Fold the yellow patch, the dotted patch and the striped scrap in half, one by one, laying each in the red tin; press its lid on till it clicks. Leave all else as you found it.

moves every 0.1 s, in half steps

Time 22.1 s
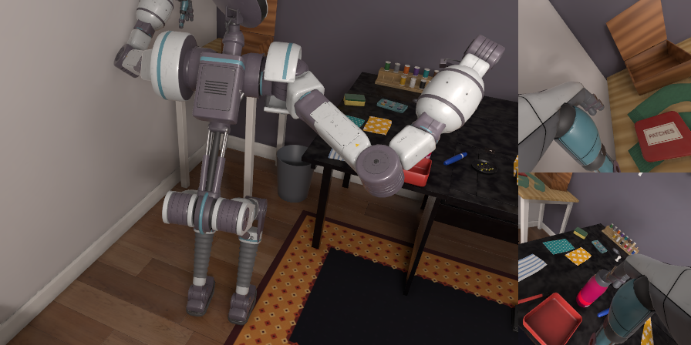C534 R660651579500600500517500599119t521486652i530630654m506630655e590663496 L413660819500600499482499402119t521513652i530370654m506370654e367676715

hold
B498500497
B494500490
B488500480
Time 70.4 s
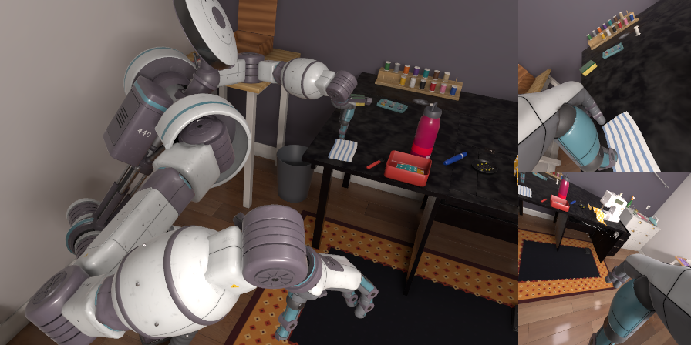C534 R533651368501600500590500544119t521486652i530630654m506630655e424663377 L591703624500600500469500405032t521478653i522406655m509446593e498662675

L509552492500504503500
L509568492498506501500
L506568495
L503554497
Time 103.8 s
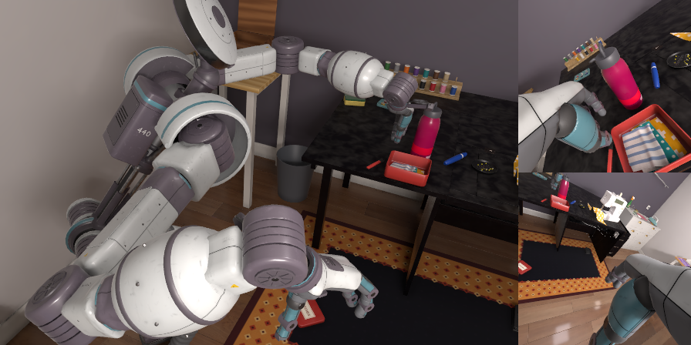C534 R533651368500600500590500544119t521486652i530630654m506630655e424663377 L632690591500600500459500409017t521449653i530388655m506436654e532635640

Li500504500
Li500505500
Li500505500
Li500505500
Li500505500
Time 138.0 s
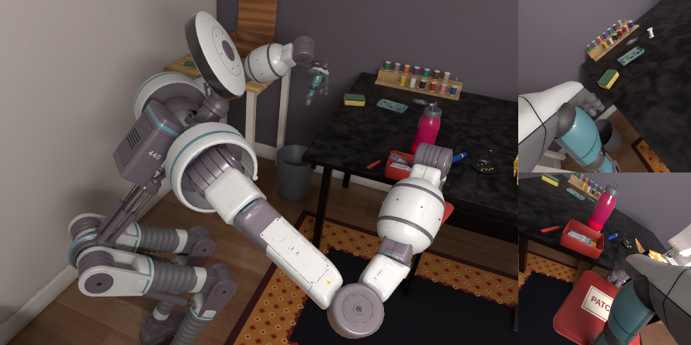C534 R636701518501600502564497577119t522483650i530631653m505630654e566704414 L570693681500600500442500418119t521512652i530372654m505372655e457690696

R536428558500488500500
R535440570500486500500
R536458582500486500500
R535472588499488498500
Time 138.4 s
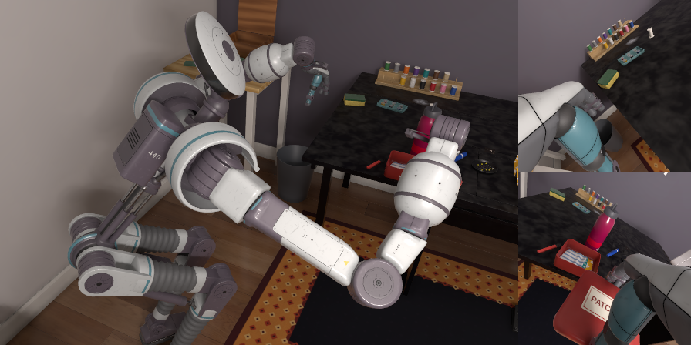C534 R644688532500600502555498583119t522483650i530631653m505630654e580701434 L570693681500600500442500418119t521512652i530372654m505372655e457690696

R532488593499488498500
R530498595502488499500
R527508597502488499500
R525514594500490497500
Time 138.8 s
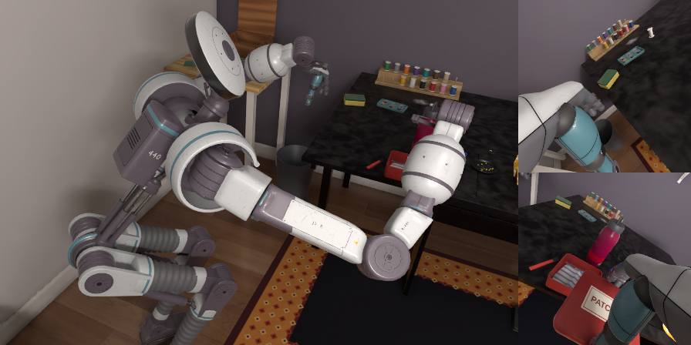C534 R651687552500600502547498588119t522483650i530631653m505630654e589700454 L570693681500600500442500418119t521512652i530372654m505372655e457690696

R522518588500492497500
R519520575502494499500
R515518558502496499500
R511514541502496499500
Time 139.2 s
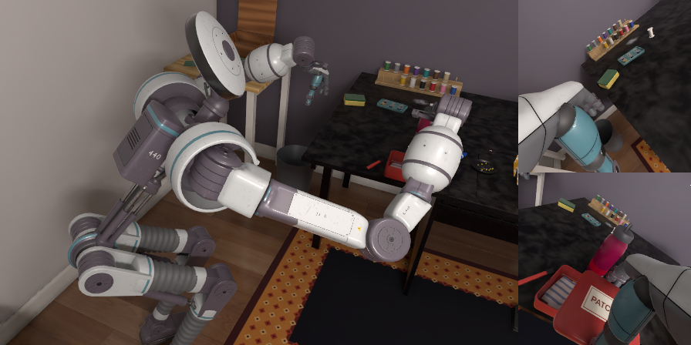C534 R655690569500600502543499590119t522483650i530631653m505630654e592699468 L570694681500600500442500418119t521512652i530372654m505372655e457690696

R505506522
hold
hold
R500502497502500499500
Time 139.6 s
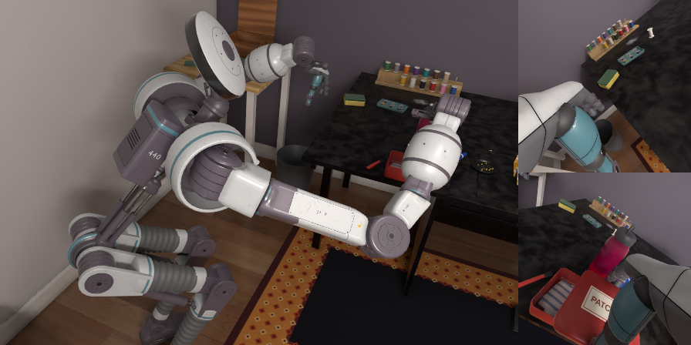C534 R656691572500600502542498591119t522483650i530631653m505630654e592699470 L570693681500600500442500418119t521512652i530372654m505372655e457690696

hold
R498502501t499508502i499491503m501493501
R488506513503500500500
R475514523507500502500e495516497
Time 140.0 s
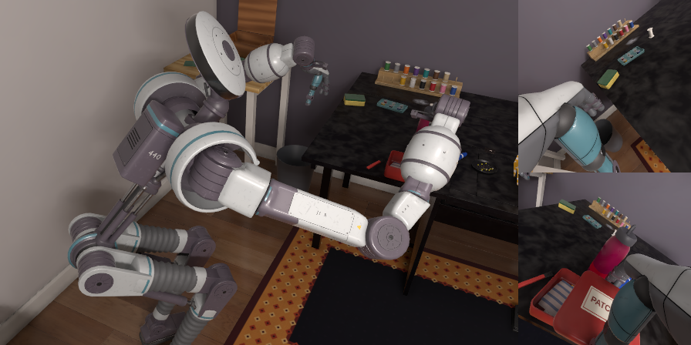C534 R655692573501600503542497591119t522483650i530631653m506629655e592701470 L570693681500600500442500418119t521512652i530372654m505372655e457690696

R466522534510500502500
R461528538510500502500
R464530535510498502500
R474530525508498504500
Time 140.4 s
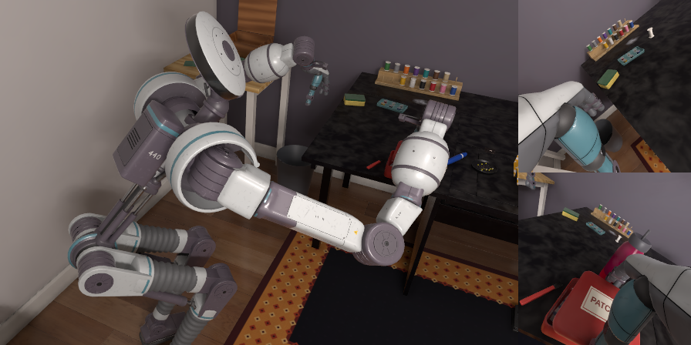C534 R647697580499599510541491591119t521483650i530631653m506629655e589707470 L570694681500600500442500418119t521512652i530372654m505372655e457690696

R485528513
R494526505503500500500
R498520504
R498518504
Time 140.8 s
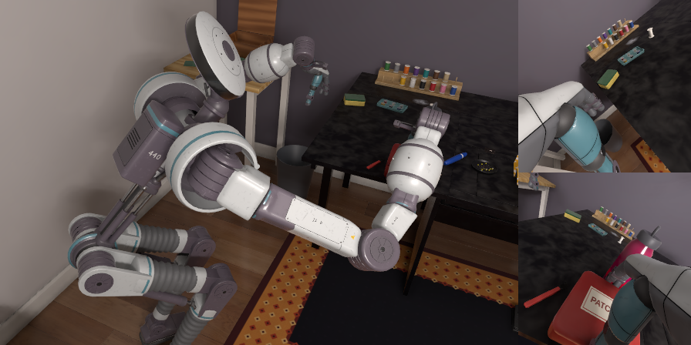C534 R645703583498599513541489590119t521483650i530630653m506629655e588711470 L570693681500600500442500419119t521512652i530372654m505372655e457690696

R496510508
R496504511
R496500511497500500500
R498502507496500498500
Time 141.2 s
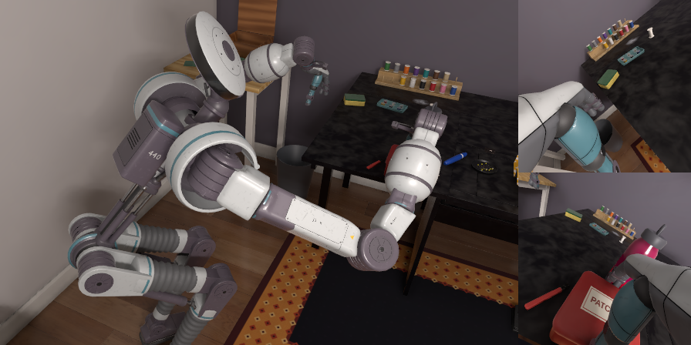C534 R645704585498599512541490590119t521483650i530630653m506629655e588712471 L570693681500600500442500418119t521512652i530372654m505372655e457690696

R498506504493500498500
R498510501492500496500
R498510501492500496500
R497510503490500498500
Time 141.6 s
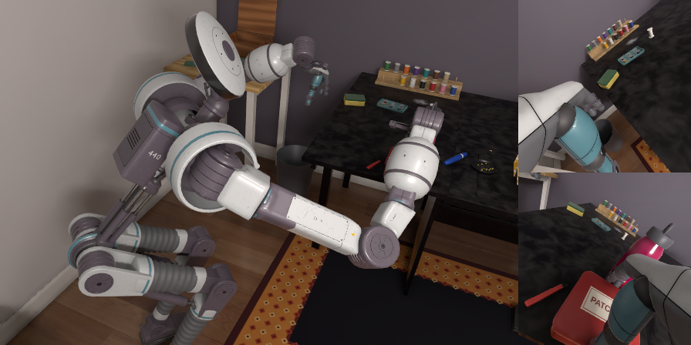C534 R644706585500600507541494591119t521483650i530630653m506629655e588711472 L570694681500600500442500418119t521512652i530372654m505372655e457690696

R500508503490500498500
R500506503493500498500
hold
R500500500499500498500
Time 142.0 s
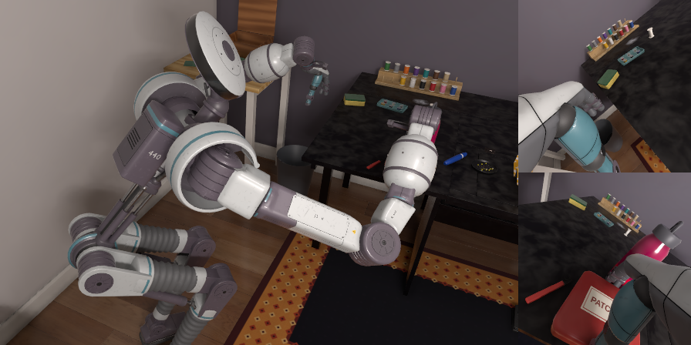C534 R644707585502600502541498591119t521483650i530630653m506629655e589710474 L570693681500600500442500418119t521512652i530372654m505372655e457690696

hold
R500500500
R500502500t500512503i500491503m500494501
R500510500t500522505i500484504m500490501
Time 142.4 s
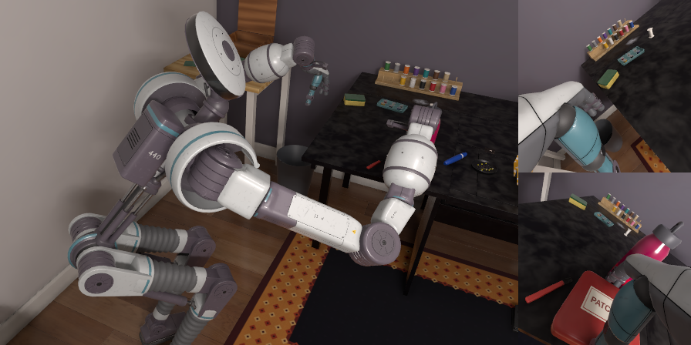C534 R644708585502600501541498591119t521483650i530630653m506629655e589710473 L570693681500600500442500418119t521512652i530372654m505372655e457690696

R500522500t500533505i500477505m500486501
R500530500
R500538500t500538507i499473505m500482501
R501544502t501540507m500483500
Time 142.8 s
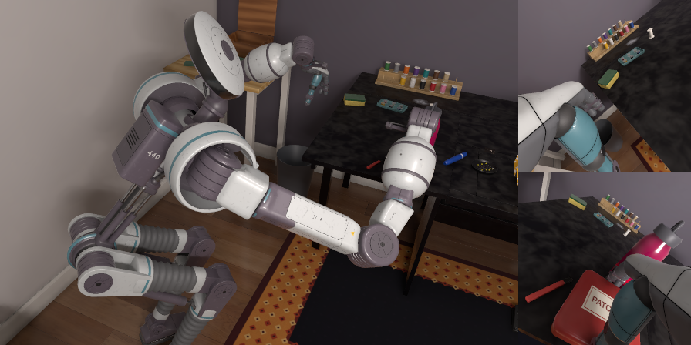C534 R644709585503600503541496591119t520482650i529630653m505628654e588711473 L569693681500600500442500418119t521512652i530372654m505372655e457690696

R501548502
hold
hold
hold
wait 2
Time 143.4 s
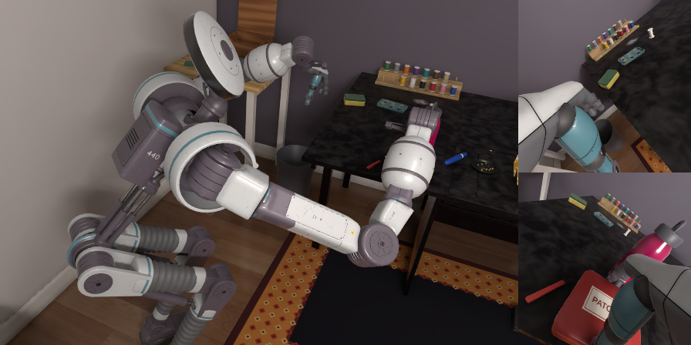C534 R644709585503600502542497591119t519481650i529629654m505628653e588711473 L569693681500600500442500418119t521512652i530372654m505372655e457690696

R506508500t501521506i500487503m501492501
Rt500499500i500499500m500499500
R503512500i500501500m500501500
R499504496i500502499
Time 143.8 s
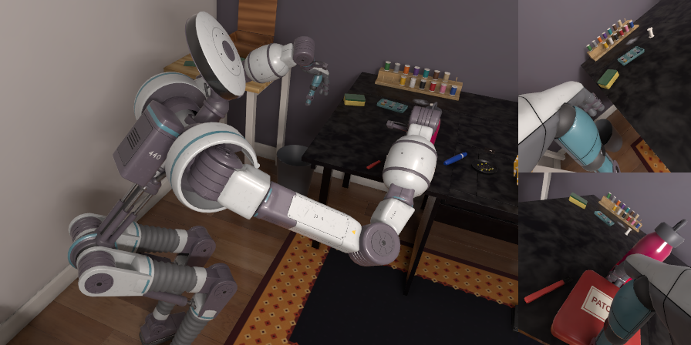C534 R644709585502600501541498591119t520478649i529632653m505629653e589710474 L569693681500600500442500418119t521512652i530372654m505372655e457690696

R500482497t499501500m500501500
R502454496t500500499i500502498m500501500
R501428489t500496497i500508495m500505499
R498414479t501493495i500511493m500511495
